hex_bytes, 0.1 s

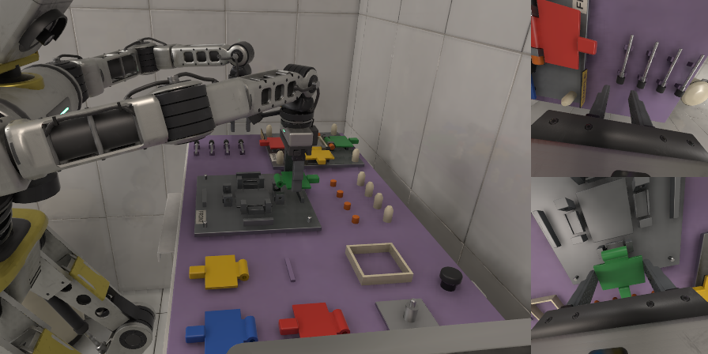R 71 386 786, 0 100 0, -13 0 99, 79. L -63 392 1120, -1 100 0, -99 -1 -14, 34. Base. Camera 461, 1 44 90, 100 -3 0

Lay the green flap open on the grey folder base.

80080084B80080080055D800800800800800800B0D800800800
